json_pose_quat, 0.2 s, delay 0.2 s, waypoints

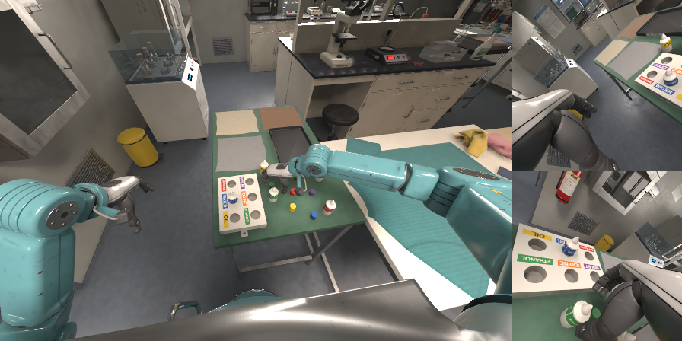R 477 -133 895, 0 0 -100, 69 73 0, 58, tips 15 11 125, 21 83 125, 4 84 125. L 379 254 1020, 0 0 -100, -100 0 0, 96, tips 15 12 123, 21 -106 124, 4 -106 125. Base. Head -8 50. Camera 123 -11 1427, 64 -9 -77, -14 -99 0
{"right": {"position": [0.477, -0.133, 0.895], "rotation": [0.000, -0.369, -0.929, -0.001], "gripper": 0.058, "thumb": [0.015, 0.011, 0.125], "index": [0.021, 0.083, 0.125], "middle": [0.004, 0.084, 0.125]}, "left": {"position": [0.379, 0.254, 1.020], "rotation": [0.001, 0.707, -0.707, 0.000], "gripper": 0.096, "thumb": [0.015, 0.012, 0.123], "index": [0.021, -0.106, 0.124], "middle": [0.004, -0.106, 0.125]}, "base": [0.000, 0.000, 0.000], "head": [-0.139, 0.872]}

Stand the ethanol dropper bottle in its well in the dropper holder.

{"right": {"position": [0.477, -0.133, 0.849], "rotation": [-0.002, -0.369, -0.929, 0.000], "index": [0.021, 0.084, 0.125]}, "head": [-0.141, 0.872]}
